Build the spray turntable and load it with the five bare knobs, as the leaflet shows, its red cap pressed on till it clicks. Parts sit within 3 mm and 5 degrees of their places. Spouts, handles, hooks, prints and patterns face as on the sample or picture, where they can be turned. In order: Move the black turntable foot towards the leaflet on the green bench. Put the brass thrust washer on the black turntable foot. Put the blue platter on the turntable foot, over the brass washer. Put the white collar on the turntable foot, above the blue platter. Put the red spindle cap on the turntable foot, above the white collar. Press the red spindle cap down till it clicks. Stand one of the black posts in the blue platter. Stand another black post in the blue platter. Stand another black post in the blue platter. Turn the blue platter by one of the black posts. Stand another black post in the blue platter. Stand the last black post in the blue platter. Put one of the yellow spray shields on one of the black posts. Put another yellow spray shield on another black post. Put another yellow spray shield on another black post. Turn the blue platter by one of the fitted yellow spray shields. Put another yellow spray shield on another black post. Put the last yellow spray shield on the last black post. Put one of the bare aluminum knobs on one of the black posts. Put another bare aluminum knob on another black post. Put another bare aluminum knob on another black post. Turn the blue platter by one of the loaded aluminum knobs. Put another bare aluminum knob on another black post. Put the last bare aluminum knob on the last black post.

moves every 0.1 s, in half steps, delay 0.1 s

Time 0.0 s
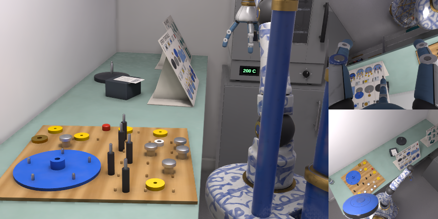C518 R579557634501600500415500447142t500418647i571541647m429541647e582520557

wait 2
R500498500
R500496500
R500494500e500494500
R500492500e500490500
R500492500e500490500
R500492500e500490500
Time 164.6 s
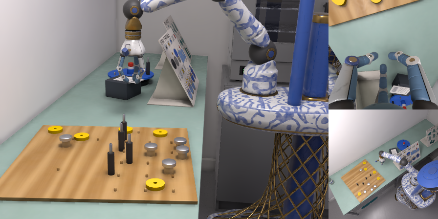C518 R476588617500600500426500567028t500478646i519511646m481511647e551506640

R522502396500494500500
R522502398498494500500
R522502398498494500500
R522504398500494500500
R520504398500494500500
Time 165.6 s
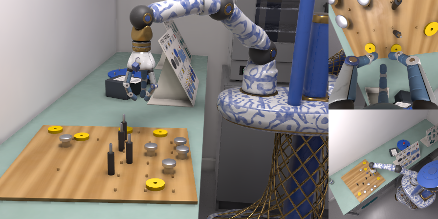C518 R486590569500600500420500561028t500478646i519511646m481511647e551520618

hold
hold
B500502500
B500507500
B500515500
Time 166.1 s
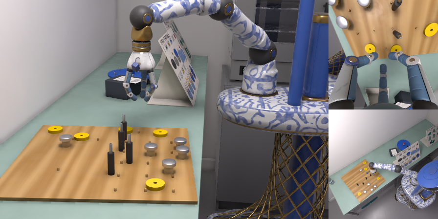C518 R486590568500600500420500561028t500478646i519511646m481511647e551520617

B500522500
B500529500
B500534500
B500539500
B500542500
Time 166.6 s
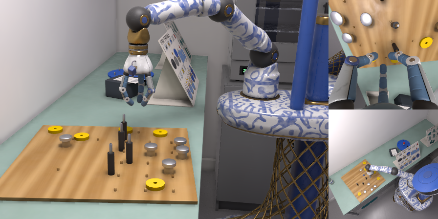C518 R484590554500600500420500561028t500478646i519511646m481511647e549520605

B500543500
B500542500
B500541500
B500539500
B500535501
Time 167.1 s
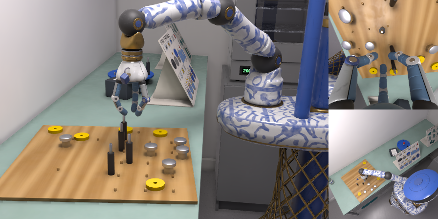C518 R481590529500600500420500560028t500478646i519511646m481511647e546520577

B500529501
B500522500
B500515499
B500508500
hold
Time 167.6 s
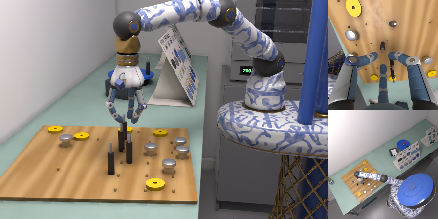C518 R480590518500600500420500560028t500478646i519511646m481511647e545521567

hold
hold
hold
R500502500
R503514505
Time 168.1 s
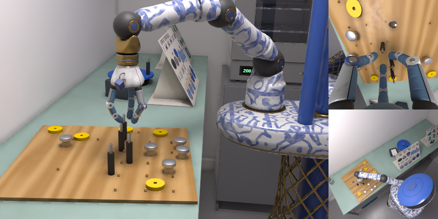C518 R480590518500600500420500560028t500478646i519511646m481511647e545520566

R504530509
R503534507
R502532502
R500520500
hold
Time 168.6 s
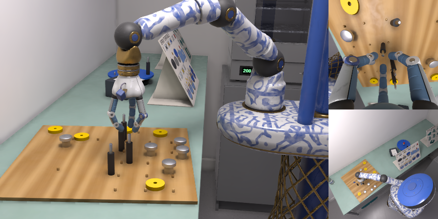C518 R480598519500600500420500560028t500478646i519511646m481511647e545520566

R500500500
hold
hold
R500522500
R500546500
R500552500
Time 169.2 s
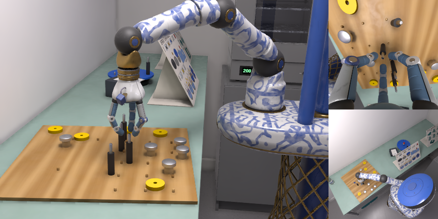C518 R480603519500600500420500560028t500478646i519511646m481511647e544522566

R502546500
R502534500
R500522500
R500512500
hold
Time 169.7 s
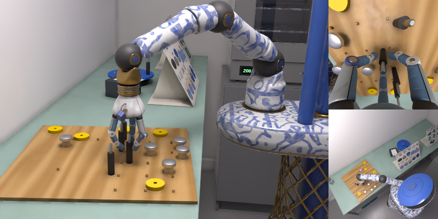C518 R480612519500600500420500560028t500478646i519511646m481511647e543524565

R500500500
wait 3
Rt500505500i496498500m505497500
hold
Rt500505500i496498500
Rt500505500i496498500m505497500
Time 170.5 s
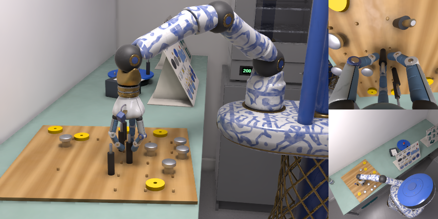C518 R480612519500600500420500560020t500482646i516509646m485509647e543524565

Rt500505500i496498500m505497500
Rt500501500i496497500m501500499
Rt500501499i499499499m503498498
Rt500506497i493496496m509495495
Rt500511495i488493493m514491492
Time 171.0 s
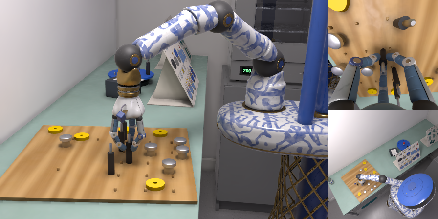C518 R480612519500600500420500560015t500484647i514508646m487508647e543524565

Ri489494494m513492493
hold
hold
R500486500
R500468502
R499448512
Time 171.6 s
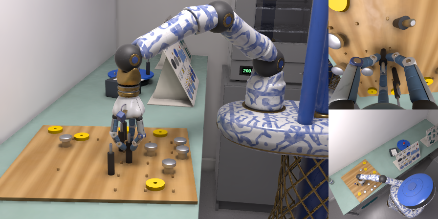C518 R480611519500600500420500560013t500485646i513507646m487508647e543524565

R497432524
R495420544
R493416562
R492424576t500510495i488494494m512491493
R489436586t500511494i487493492m514490492
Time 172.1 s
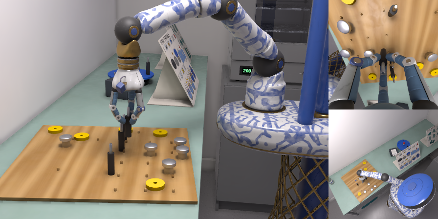C518 R479590530500600500420500560013t500485646i513507646m487508647e547511574

R489462598502500500500t500513494i485492492m515489491
R487486608i485491491m516489490
R484496609t500511495i487493493m514491492
R484498609t500512494i486492492m516490491
R486500610t500511494i488493493m514491492
